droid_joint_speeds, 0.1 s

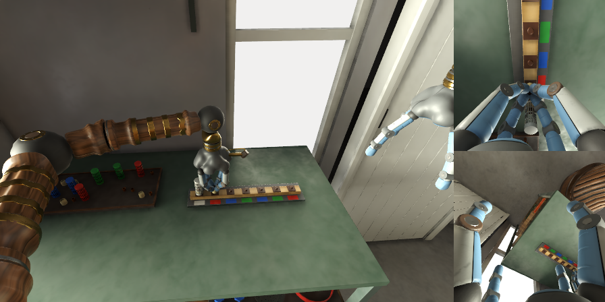R joints 70 104 -75 101 107 -101 -56, 628 -441 313, 0 0 -100, 0 100 0, 195, tips 0 -110 179, 109 0 179, 0 109 179, -109 0 179. L joints 36 87 -92 99 86 -89 118, 693 113 65, 0 0 -100, -58 -82 0, 7, tips 0 13 179, 12 0 180, 1 -13 179, -14 0 180. Torso joints 261. Base. Camera 124 7 669, 79 8 -61, 10 -99 0

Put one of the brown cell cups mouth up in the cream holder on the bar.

[0.00, 0.00, 0.00, 0.00, 0.00, 0.00, 0.00, 0.00, 0.000, 0.000, 0.000, 0.000, 0.000, 0.000, 0.000, 0.000, 0.000, 0.000, 0.000, 0.000, 0.01, 0.00, 0.00, 0.02, 0.00, 0.00, 0.01, 1.00, 0.000, 0.000, 0.000, 0.000, 0.000, 0.000, 0.000, 0.000, 0.000, 0.000, 0.000, 0.000, 0.000, 0.000, 0.000, 0.00]
